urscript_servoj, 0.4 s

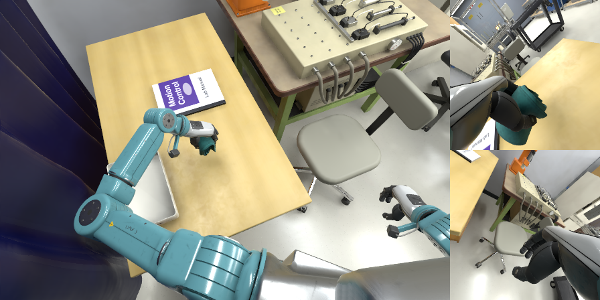R joints 32 32 -43 139 16 -101 48, 400 -132 889, 0 0 -100, 99 17 0, 31, tips 15 24 124, 21 70 125, 4 70 125. L joints -1 67 8 97 94 -64 -48, 425 447 862, 0 0 -100, -71 71 0, 24, tips 15 -27 125, 21 -66 125, 4 -66 126. Torso joints 283. Base. Camera 76 216 1616, 41 19 -89, 35 -93 -3
servoj([0.5512, 0.5649, -0.7568, 2.4209, 0.2871, -1.7611, 0.8292]) # right
rq_move(172) # right
set_thumb([0.015, 0.024, 0.124]) # right
set_index([0.021, 0.070, 0.125]) # right
set_middle([0.004, 0.070, 0.125]) # right
servoj([-0.0136, 1.1727, 0.1358, 1.6885, 1.6385, -1.1147, -0.8364]) # left
rq_move(191) # left
set_thumb([0.015, -0.027, 0.125]) # left
set_index([0.021, -0.066, 0.125]) # left
set_middle([0.004, -0.066, 0.126]) # left
set_torso([0.283])
set_base([0.000, 0.000, 0.0000])

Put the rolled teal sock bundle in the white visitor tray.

servoj([0.5515, 0.5646, -0.7574, 2.4207, 0.2862, -1.7619, 0.8291]) # right
set_thumb([0.015, 0.024, 0.125]) # right
set_index([0.021, 0.069, 0.126]) # right
servoj([-0.3503, 1.1067, 0.5461, 1.6052, 1.7310, -1.2548, -1.0928]) # left
rq_move(229) # left
set_thumb([0.015, -0.031, 0.124]) # left
set_index([0.021, -0.064, 0.125]) # left
set_middle([0.004, -0.064, 0.125]) # left
set_base([0.000, 0.000, 0.0003])
